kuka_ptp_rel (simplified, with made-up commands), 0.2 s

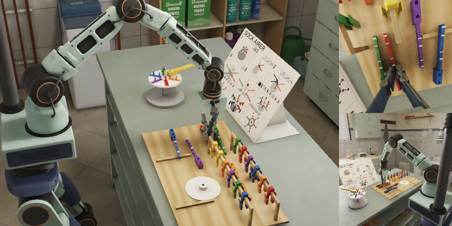R joints -14 52 -24 87 31 48 66, 588 0 883, -1 6 -100, -100 -3 1, 7. Torso joints 407. Base. Camera 29 -1404 1980, 23 80 -55, 96 -28 0

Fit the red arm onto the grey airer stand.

PTP_REL {A1 -1.03, A2 -2.80, A3 -1.12, A4 0.16, A5 -1.22, A6 2.58, A7 1.22}
GRIP(0.0)
